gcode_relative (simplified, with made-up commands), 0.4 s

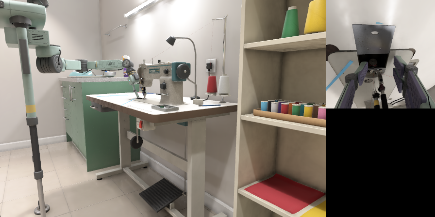R 791 -68 793, 18 -45 -87, 98 10 16, 51. Base. Camera 90 -1484 923, 53 84 -15, 85 -53 -1

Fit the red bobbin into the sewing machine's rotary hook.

G91 G1 X19.9 Y5.1 Z4.8 A-3.6 B-10.2 C-3.1 S109.1
